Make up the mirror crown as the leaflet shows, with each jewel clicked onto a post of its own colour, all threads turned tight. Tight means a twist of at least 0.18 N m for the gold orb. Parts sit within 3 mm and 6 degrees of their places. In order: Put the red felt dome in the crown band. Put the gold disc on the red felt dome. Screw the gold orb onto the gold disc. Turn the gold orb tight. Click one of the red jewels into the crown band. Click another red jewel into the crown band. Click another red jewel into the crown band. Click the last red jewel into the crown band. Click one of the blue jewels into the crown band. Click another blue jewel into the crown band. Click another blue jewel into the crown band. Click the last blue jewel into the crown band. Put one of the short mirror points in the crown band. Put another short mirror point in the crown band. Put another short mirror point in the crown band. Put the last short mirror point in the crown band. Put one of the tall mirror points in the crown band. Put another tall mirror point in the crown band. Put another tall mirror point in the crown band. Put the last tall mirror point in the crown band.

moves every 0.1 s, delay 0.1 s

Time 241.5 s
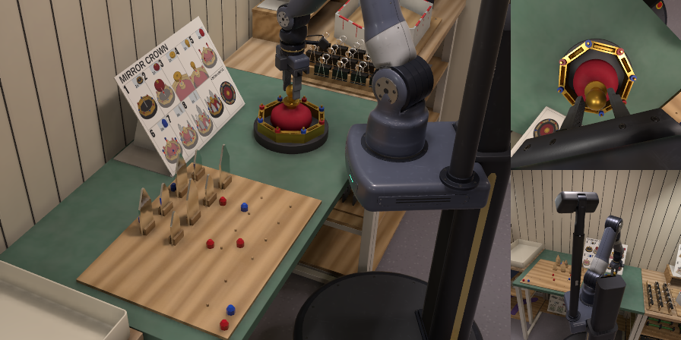C536 R523746684500600501553501415045e557619647

R500500500500445500500
R501499500500446500500
R501499499500445500500
R500500499500445500500
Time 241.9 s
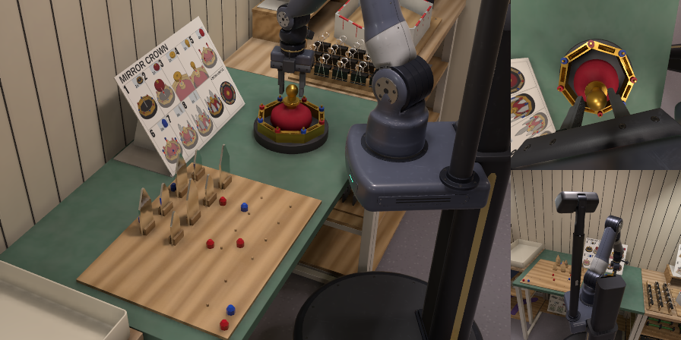C536 R523746684500600501598500483045e557619647

R500500500500446500500
R500500500499445500500
R500500500499445500500
R500500500500446500500
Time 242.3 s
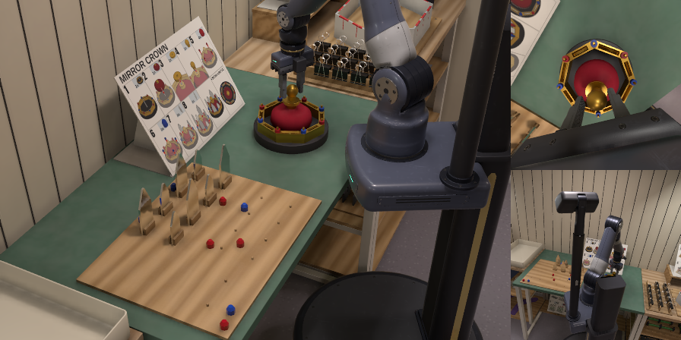C536 R523746684500600500579500561045e557619647

R501499500500445500500
R501499500500446500500
R500500500500445500500
R500500500500445500500
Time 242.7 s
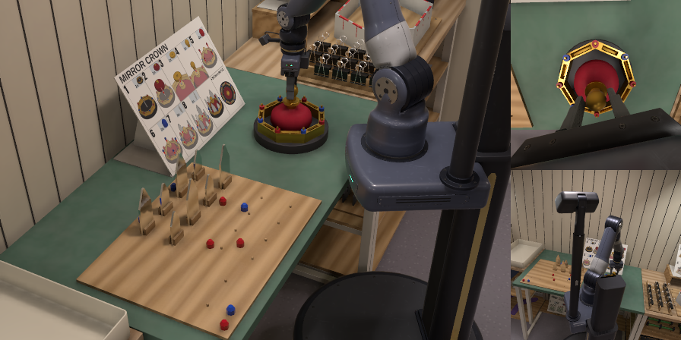C536 R523746684500600500497500600045e557619647

R500500500500445500500
R500499500500445500500
R500499499500445500500
R501500500500446501500
